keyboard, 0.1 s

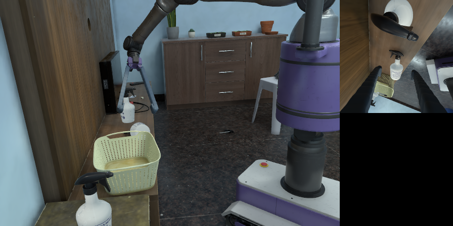R -187 442 1352, 8 73 -68, 94 17 29, 150. Camera 565, -2 33 94, 100 5 0

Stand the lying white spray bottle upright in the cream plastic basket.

> f4 s4
